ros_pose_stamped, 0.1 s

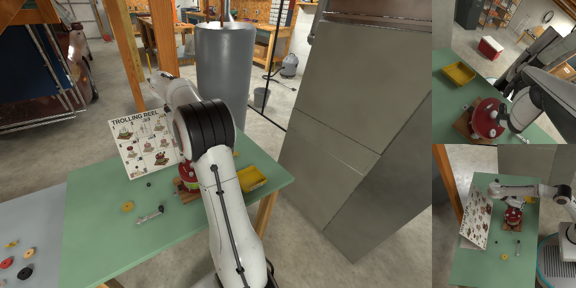R 523 -135 209, -3 -2 -100, -100 -9 4, 7, tips 24 46 154, 25 87 157, 9 62 105, -14 57 94, -31 55 84. Base. Camera 13 108 722, 64 -43 -63, -56 -83 0
pose: {position: {x: 0.5226, y: -0.1352, z: 0.2088}, orientation: {x: 0.737, y: -0.675, z: -0.005, w: 0.020}}
gripper: {position: 0.0075}
thumb: {thumb_x: 0.0245, thumb_y: 0.0457, thumb_z: 0.1545}
index: {index_x: 0.0253, index_y: 0.0871, index_z: 0.1565}
middle: {middle_x: 0.0087, middle_y: 0.0619, middle_z: 0.1050}
ring: {ring_x: -0.0140, ring_y: 0.0569, ring_z: 0.0938}
little: {little_x: -0.0305, little_y: 0.0551, little_z: 0.0844}
base: {forward: 0.0000, left: 0.0000, turn_left: 0.000}

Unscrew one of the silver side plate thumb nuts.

pose: {position: {x: 0.5004, y: -0.0998, z: 0.1968}, orientation: {x: 0.738, y: -0.675, z: -0.016, w: 0.017}}
gripper: {position: 0.0072}
index: {index_x: 0.0256, index_y: 0.0864, index_z: 0.1562}
middle: {middle_x: 0.0085, middle_y: 0.0619, middle_z: 0.1049}
ring: {ring_x: -0.0140, ring_y: 0.0570, ring_z: 0.0931}
little: {little_x: -0.0299, little_y: 0.0549, little_z: 0.0839}
